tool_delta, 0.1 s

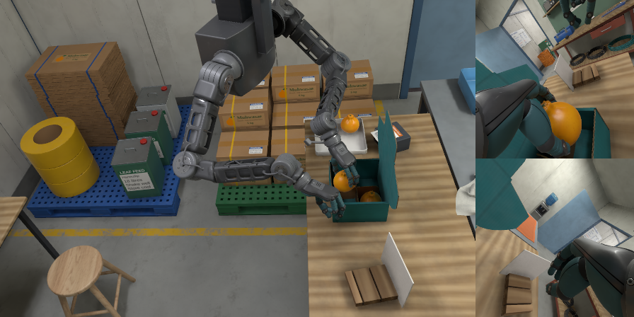R 145 1098 823, 21 91 -36, 88 -34 -33, 14, tips 15 32 124, 24 61 126, 7 61 125, -10 40 66. L 226 1194 1056, 10 98 -16, -52 19 83, 69, tips 15 -4 124, 24 -88 125, 6 -88 125, -10 -43 56. Base. Camera 2227, -10 69 71, 99 15 0

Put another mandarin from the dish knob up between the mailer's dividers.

R501500500500500500501t500500500i500500500m500500500r500500499 L501497501501500500486t501483500i499510500m500508499r500500500 B500500500
